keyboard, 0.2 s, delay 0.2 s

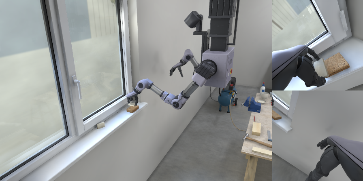R 359 653 2081, 0 100 0, -86 0 51, 96, tips 15 -12 123, 26 105 124, 5 106 125, -16 106 122, -40 102 103. L -72 791 1768, -3 100 2, 91 4 -41, 36, tips 14 -12 125, 24 -80 126, 5 -45 63, -12 -43 56, -28 -40 51. Base. Camera 875, -2 36 93, 100 5 0

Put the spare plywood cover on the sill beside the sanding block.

L> x15 B 0 -44 0.0
